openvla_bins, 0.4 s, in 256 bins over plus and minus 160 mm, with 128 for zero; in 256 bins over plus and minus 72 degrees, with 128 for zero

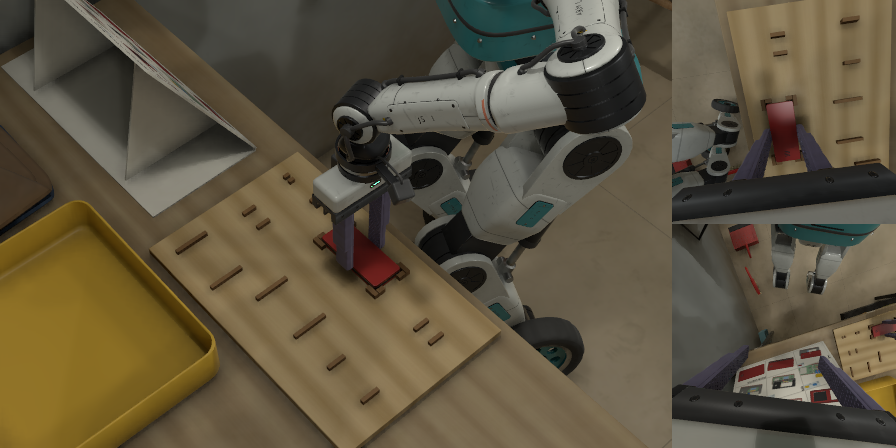R -154 -444 1549, 3 61 79, 24 76 -60, 128. L 34 33 1524, 0 64 77, -76 50 -42, 46. Camera 2041, -3 -61 -79

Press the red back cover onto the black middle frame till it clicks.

128 128 128 128 128 128 255 127 124 123 128 128 128 80
